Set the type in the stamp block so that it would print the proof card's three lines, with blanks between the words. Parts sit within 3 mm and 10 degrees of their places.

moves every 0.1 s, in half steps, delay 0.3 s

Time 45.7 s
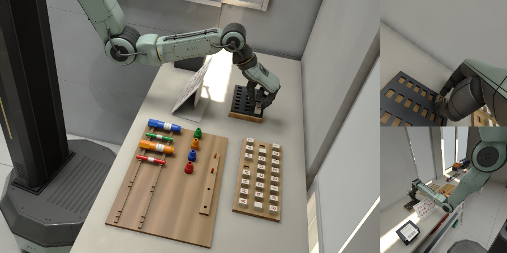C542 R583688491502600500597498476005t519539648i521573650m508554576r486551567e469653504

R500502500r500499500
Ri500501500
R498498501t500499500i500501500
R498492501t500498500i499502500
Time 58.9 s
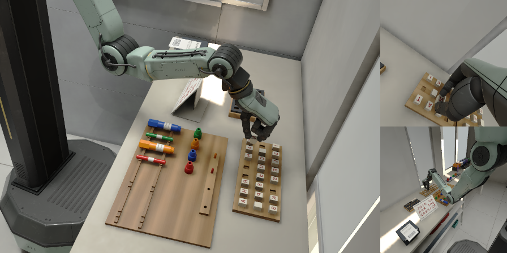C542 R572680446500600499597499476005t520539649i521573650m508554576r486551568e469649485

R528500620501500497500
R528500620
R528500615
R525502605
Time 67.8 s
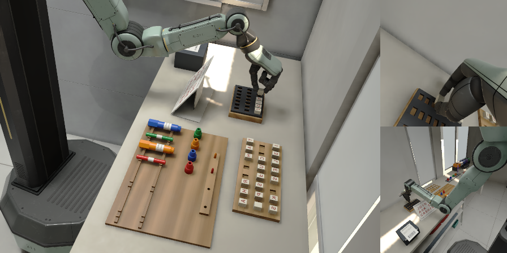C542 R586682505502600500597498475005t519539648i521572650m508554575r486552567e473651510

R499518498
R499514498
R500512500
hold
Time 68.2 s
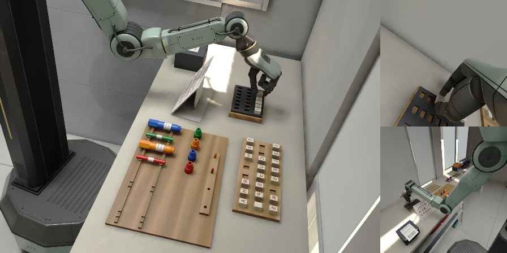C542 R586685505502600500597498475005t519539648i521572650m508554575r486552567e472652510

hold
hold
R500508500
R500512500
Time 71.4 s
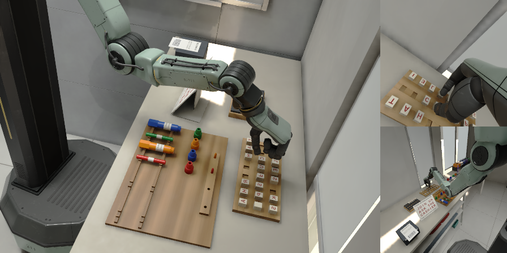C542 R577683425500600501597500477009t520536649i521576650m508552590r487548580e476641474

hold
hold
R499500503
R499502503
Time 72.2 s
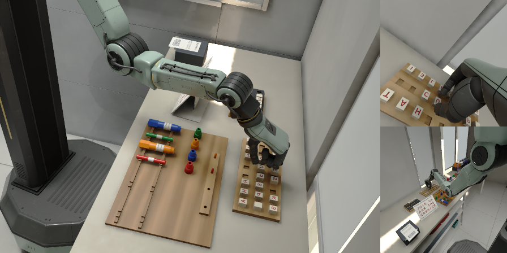C542 R577688425500600500597500476009t520536649i521576650m508552590r487548580e476642475

R500510500t500505500i500496500
hold
R500500500t499500500i500501500
Rt500504499i501496499m500500499r500500499
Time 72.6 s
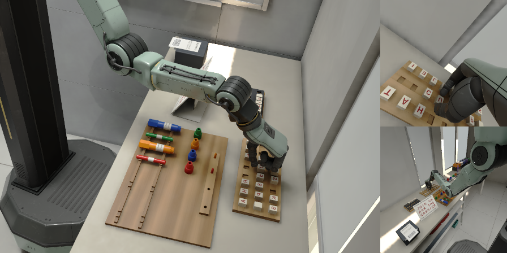C542 R577691425500600500597500476009t520536649i521576650m508552590r487548580e475642475

Rt501509497i502491497m500500496r500500496
Rt502512496i502488496
Rm500500496r500500496
R500496500t501512497i501489497m500500496r500500497
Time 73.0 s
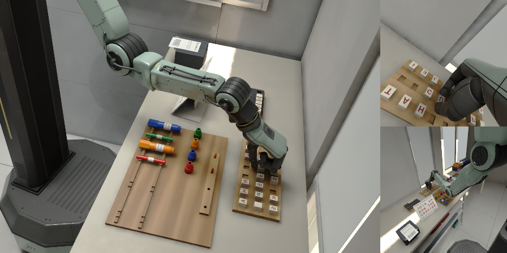C542 R577692425500600500597500476006t519539649i521574650m508552590r487549579e475642475

R500482500m500500496r500500497
R500466500m500500496r500501497
R500456504500496500500m500500496r500501497
R500452518500490500500
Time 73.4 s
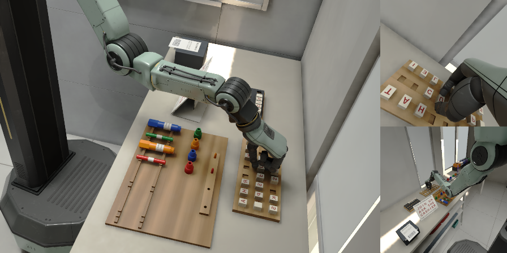C542 R577691425500600500597500476004t520539648i521573650m508552584r487549574e475642475

R498462552501474502500m500500496r500501497
R494478587501454502500
R494492609500442500500
R493500621502436499500m500501498r500501498
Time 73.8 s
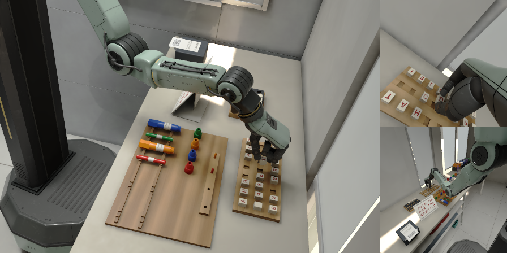C542 R577683427501600500598499480004t519540648i521573650m508553580r487550571e476642475

R494502622503434501500
R494502622503434501500
R494500622503434501500
R492500623503434501500
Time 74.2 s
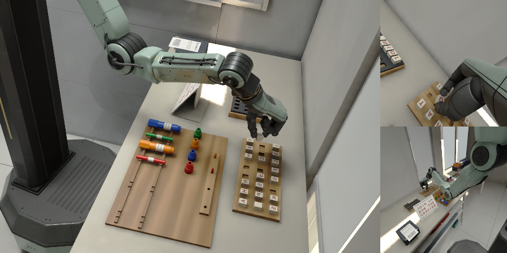C542 R576680449501600499598499520004t519540648i521573650m508553577r486551569e475645480

R492502623503434501500
R494502622503434501500
R494500624503434501500
R494500622503434501500
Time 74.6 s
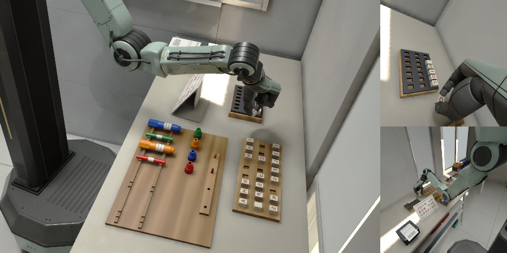C542 R574680479501600500572500569005t519540648i521573650m508554576r486551567e480644488

R492502623503434501500
R494500624503434501500
R494500622503434501500
R494500622503436501500
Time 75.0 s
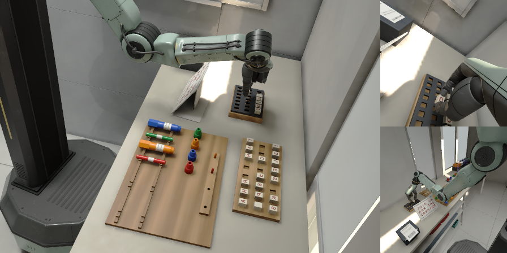C542 R573680506500600500530500596005t519540648i521573650m508554576r486551567e488640496

R494504618501438502500
R493512607500444500500
R496532571502462499500
R498550534502482499500
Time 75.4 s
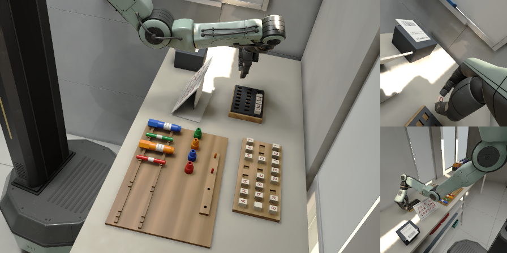C542 R571680530500600501486499599005t519540648i521573650m508554576r486551567e496634505

R500550509
R500540500
R499528498t503512497
R500518500500500500500
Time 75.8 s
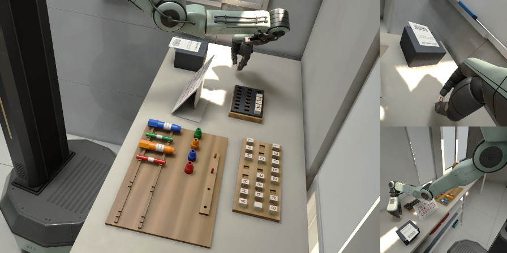C542 R570687546499600501457499590005t519540648i521573650m508554576r486551567e503625515

R500508500
hold
hold
Rt501509498i501491498
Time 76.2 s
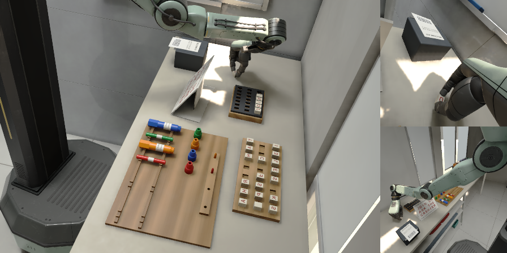C542 R570693547499600501457498590005t520540649i521573650m508554576r486551567e504624515

R499502498t500503499i500497499
Rt500499500i500500499
R499500498i500500499
Rt500499500i500501500
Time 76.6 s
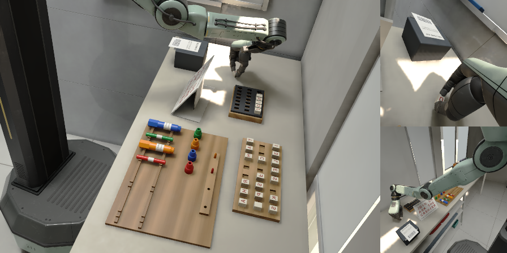C542 R570693547499600501457499590005t520540649i521574650m508554576r486551567e504624515

R500498500t500499500
R500490500t501497500i500503500
R500480500t500494500i499504500m500499503r500499503
R500472500m500500505r500498507
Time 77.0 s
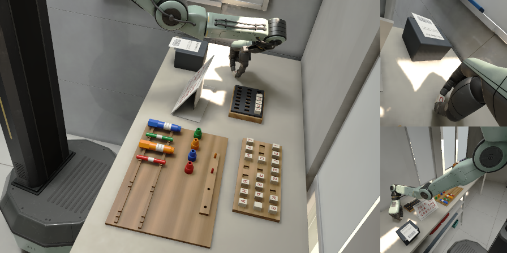C542 R570693546499600501457499590007t520538649i521575650m508554576r486551567e504625515

R500468500500502500500t499497500m500499507r500498509
R500476500500512500500r500498508
R498488501500524500500m500497506r500499505
R498494501500542500500m500498505r500500503
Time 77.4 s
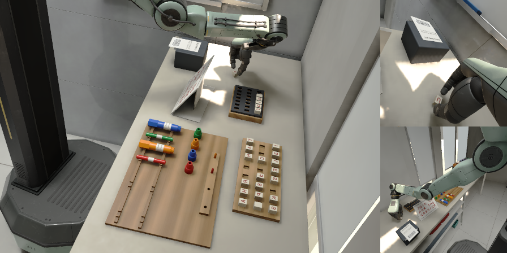C542 R570689546499600501457499590014t520533649i520579650m508553578r487550571e503625515

R499498498500558500500m500499504
R499500498500570500500m500501502
R498500501500576500500
R498500501500578500500m499501501
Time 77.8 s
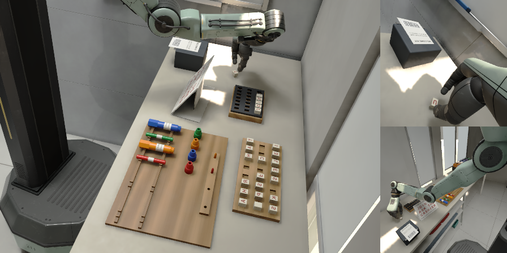C542 R570686547500600501481499598014t520532649i520580650m508550586r487548579e494636513

R498500501500578500500m499501502
R499500503500578500500t500502500i500498500m500502502
R499500503500574500500t500504499i500497499m500501501
R500502500497572499500t500501500i500499500
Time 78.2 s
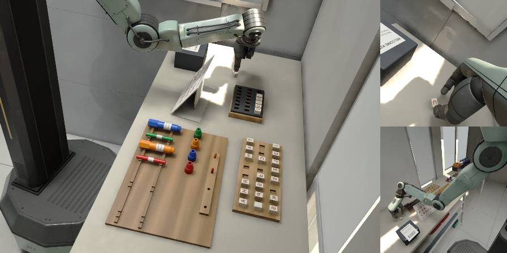C542 R570685546500600501538500593014t520532649i520580650m508551588r487549579e478648513

R500502500497570499500t500501500i500499500
R498502501499568498500t500505499i501495499m500500499r500500499
R498502501498568501500t501510498i502490498m500500496r500500496
R501500502498568501500t499500500i499500500m500500501r500500501
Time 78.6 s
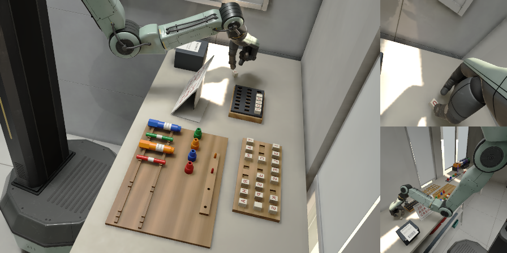C542 R570685546500600501578500563011t520535648i520578649m508552589r487549579e468654515

R501500502498566501500t499495501i499504501r500500502
R500502500498566501500
R500502500497568499500
R498502501498570501500
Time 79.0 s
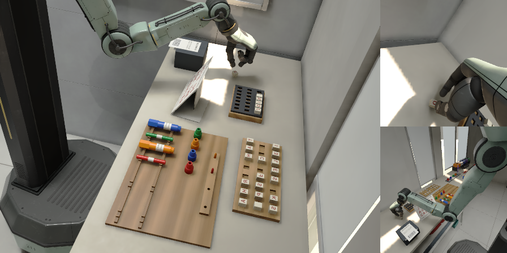C542 R570685547500600501600500509005t520539648i521574649m508552588r487548578e461656520

R499502503498572501500
R501502502498576501500
R500504500499576503500
R500504500499572503500
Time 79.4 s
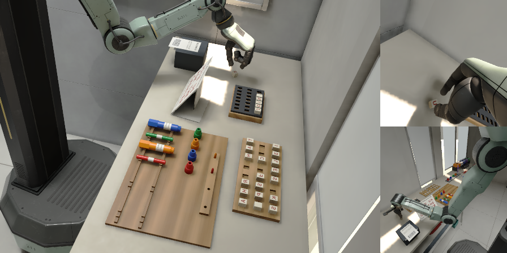C542 R569685546500600501594500465011t519534648i521577650m508552590r487549580e462655525

R499510503496556502500
R498518501496536502500
R500518500499518503500
R500508500501506502500
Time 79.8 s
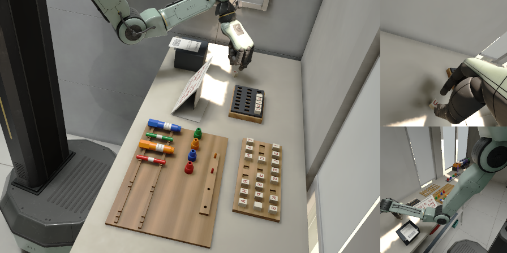C542 R570686547501600501560500420011t519534648i521577650m508552590r487549580e471649533

hold
hold
hold
R500508500
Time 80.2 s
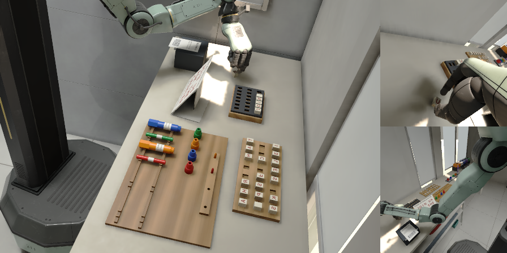C542 R570689547500600500545500411011t519534648i521577650m508552590r487549580e475646536

R501516502
R498520501
R498516501t501502500
R500510500t500505500i500497500
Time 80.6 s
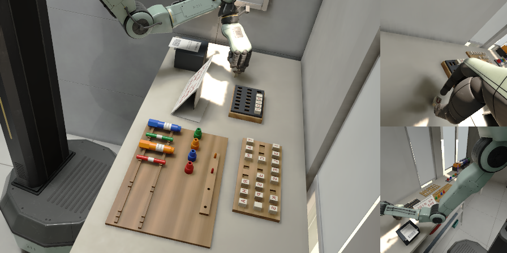C542 R569690547500600500545500411011t519534648i521577650m508552590r487549580e475646535

hold
Rt500504500i500497500
Rt500499500i500499500
Rt501504499i501497499m500500499r500500499
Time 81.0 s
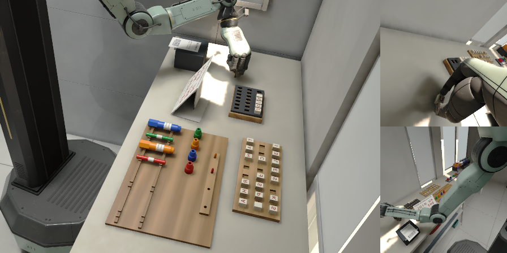C542 R569693547500600500545500411008t519537649i521576650m508552590r487549580e475647535

Rt501508498i501492498m500500496r500500496
Rt502513497i502489497
Rt501511497m500500496r500500496
Rt501512497i502489497m500500496r500500497
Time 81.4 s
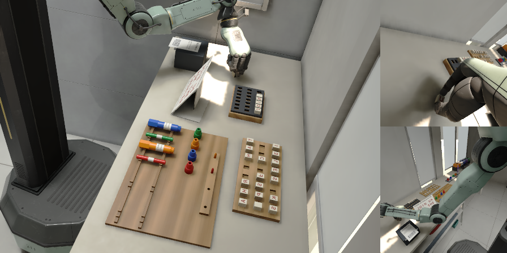C542 R569693547500600500545500411006t519538648i521575650m508552589r487549579e475647535

Rm500500496r500500497
Rm500500496r500500497
R500498500m500500496r500501497
R500484500
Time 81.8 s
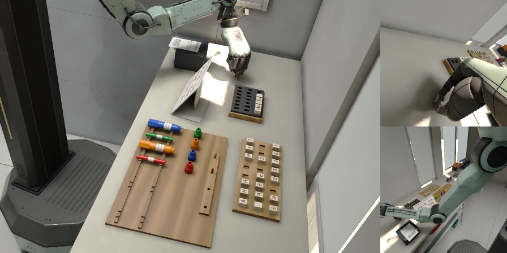C542 R569693547500600500545500411004t519540648i522574650m508552584r487549574e475647535

R500470500m500500496r500501497
R500462500
R501458497500498500500
R509456482500488500500m500502498r500501498
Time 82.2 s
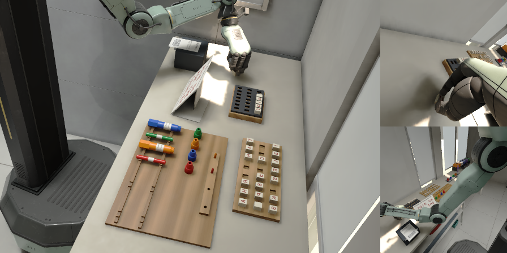C542 R569691547500600500545500411004t519540648i522574650m508552579r487550571e475647535

R520458462498476501500
R530476437500460500500
R539492418500446500500
R543500409499440498500
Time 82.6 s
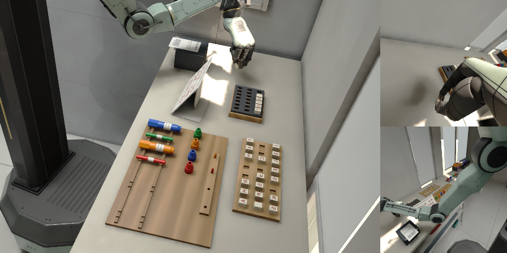C542 R571681543500600500553500415005t519540648i522574650m508554576r486551568e476647534

R543500409498440496500
R540500412500442496500
R539502419501446497500
R529508440501460497500
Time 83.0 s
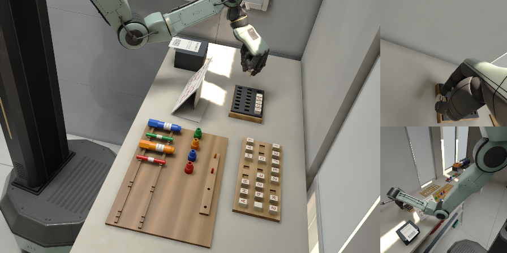C542 R579680527500600499581500441005t519540648i522574650m508554575r486551567e473650524

R518514463501476497500
R508512483499488498500
hold
hold
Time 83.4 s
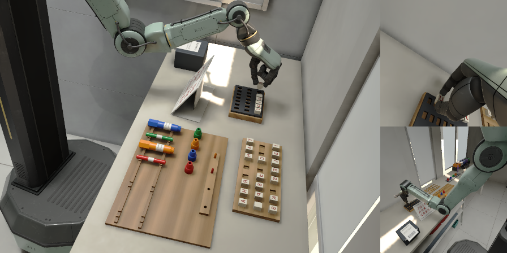C542 R587681512501600500596499472005t519540648i522574650m508554575r486551567e474651513

R499510498t503511497r500501500
R500522496
R498522496502500499500
R499516498
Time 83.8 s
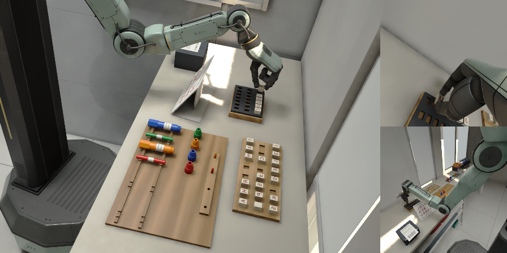C542 R587682510502600499597498475005t519540648i522574650m508554575r486551567e474651512

R500514500
R500514500
hold
R500508500
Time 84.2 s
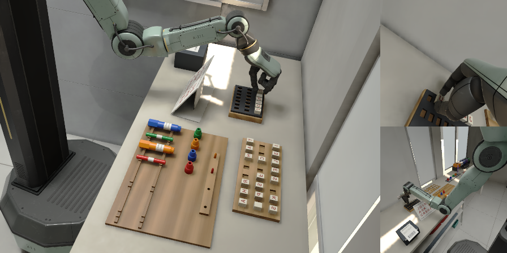C542 R587686510502600500597498475005t520540649i522574650m508554575r486552567e472652511

hold
hold
R500508500
R500510500
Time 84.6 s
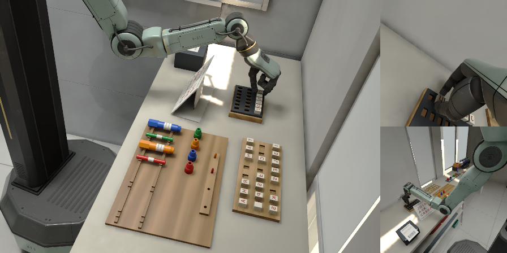C542 R587687510502600500597498475005t520540649i522574650m508554575r486552567e472652511

R500510500
R500510500t501509498i501492498
R500506500t500503499i500497499
R500504500t500499500i500501500
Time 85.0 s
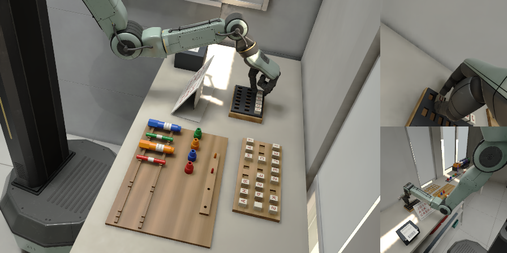C542 R587688510502600500597498475005t520540649i522574650m508554575r486552567e472652511

R500502500
R500500500t500499500i500501500
R498498501i500501500
R498492501t501498500i500502500
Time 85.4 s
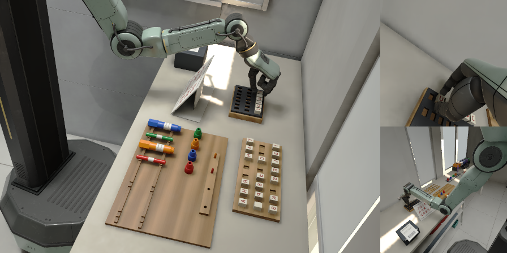C542 R587688510502600500597498475007t520538649i522575650m508554575r486552567e472652511

R500476500i500502500
R501462493t500498500
R500462462t499498500m500499505r500498504
R498472430i499500500m500499507r500499506
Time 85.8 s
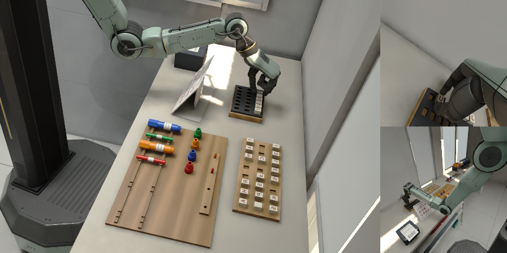C542 R587686510502600500597498475010t521537649i522577650m508554575r486552567e472652511

R499484403m500500507r500499506
R498494388m500501505r500499507
R498500384499500503500m500500503
R497500386t500501500i500499500m500499506r500498505
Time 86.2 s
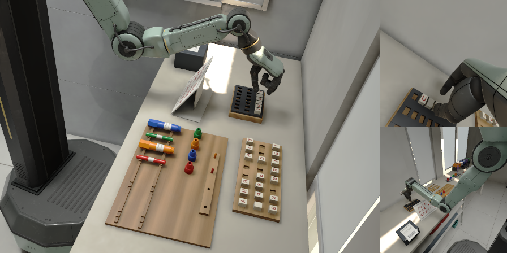C542 R587680499502600500597498475012t520535649i521578650m508553581r487550572e474651508

R496500385t500503499i500498499
R498500384t500507499i501494499m500499502r500500499
R498500384500500500500t499500500i499500500m500500502r500500501
R498498384t500503500i500497500m499500500r500500499
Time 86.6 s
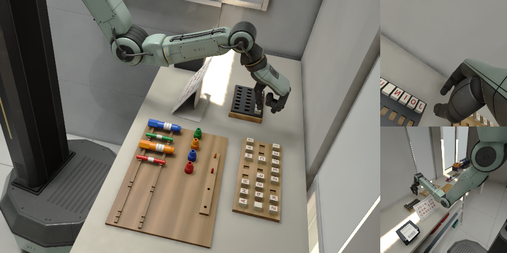C542 R586680474501600500597499476011t520535649i521578650m508553587r487548579e476649498

R496500385t500497501i500502501m500500501r500500501
R497500386
R497498386498500501500m500500501r500500501
R497500386
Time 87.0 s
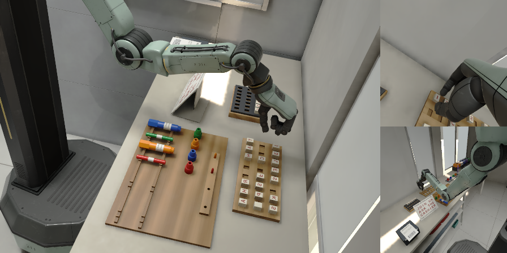C542 R586680445500600501597500476006t520539648i521575650m508553589r487548579e480643483

R497512400
R496524422
R500534458
R500538487
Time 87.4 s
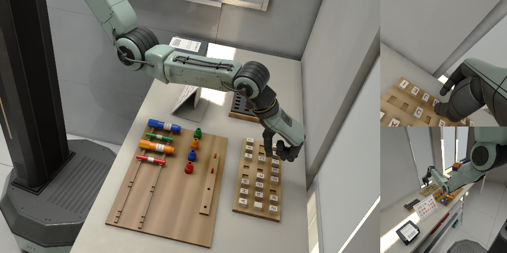C542 R585681420500600500597501476009t520537649i521576650m508553590r487548580e484634470

R501526502
hold
hold
hold
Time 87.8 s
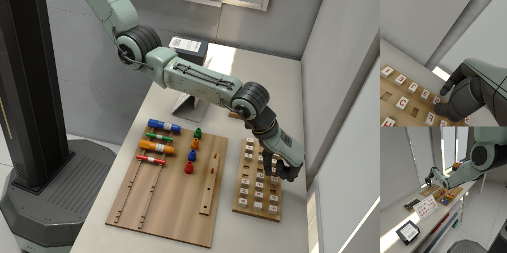C542 R585688414500600500597501476009t520537649i521576650m508553590r487548580e484631466

hold
hold
hold
R501500502
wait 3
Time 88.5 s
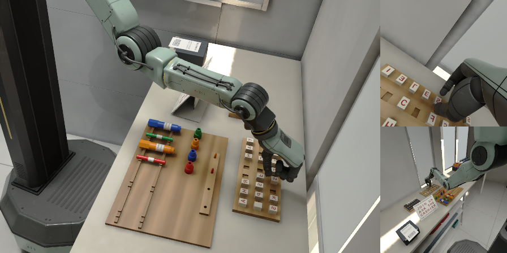C542 R585688415500600500597500476009t520537649i521576650m508553590r487548580e484631467

R500508500
R501514497
R501516497
R500514500t500503500i500498500
R499510503t500506500i500495500
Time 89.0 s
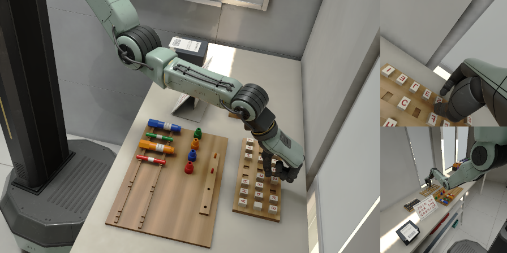C542 R585689415500600500597500476009t520537649i521576650m508553590r487548580e484631467

R500504500i500494500
Rt500502499i500497499
Rt501507497i501493497m500500498r500500498
Rt501512496i502489496m500499496r500500496
